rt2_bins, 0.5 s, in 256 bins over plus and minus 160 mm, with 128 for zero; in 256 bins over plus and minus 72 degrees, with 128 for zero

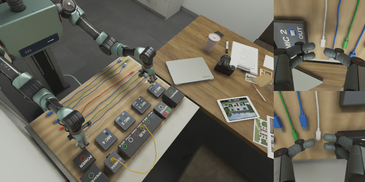R 663 -154 47, 2 -12 -99, 100 7 1, 16, tips 0 -17 130, 12 16 130, -12 16 130. L 626 413 61, 8 10 -99, -100 -4 -8, 17, tips 0 18 130, 12 -16 131, -12 -16 131. Base. Camera 1019 -178 1006, -33 42 -84, 70 71 8

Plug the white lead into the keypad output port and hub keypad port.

0 127 128 127 127 129 128 221 128 128 128 128 128 128 128 128 128 125 132 121 129 134 130 221 128 128 128 128 128 128 128 128 128 128 128 128
